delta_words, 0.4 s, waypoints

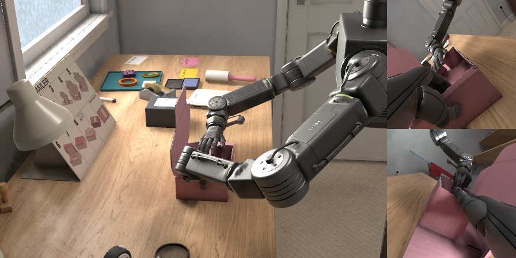R 58 827 1520, 6 85 -52, -32 -48 -82, 25, tips 46 87 62, 22 120 82, 4 129 86, -14 121 82, -33 100 75. L 13 788 1313, 2 96 27, -14 27 -95, 10, tips 13 -30 102, 19 -52 105, 5 -53 105, -8 -37 48, -19 -35 43. Base. Camera 1590, -1 43 90, 100 2 0

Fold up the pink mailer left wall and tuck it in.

R right 1 down 6 near 2 tipright 1 open 1t498499503i500500500m500500500r500500500l499505492 L down 17 tipnear 12 ccw 1 tipleft 1 close 10t501489496i499508497m499508496r500502500l500500500 B500500500
